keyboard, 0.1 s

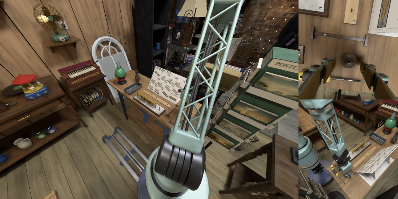R 328 761 635, 0 100 0, 67 0 74, 76. Base. Camera 1598, 0 70 71, 100 0 0

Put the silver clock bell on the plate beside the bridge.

> f6
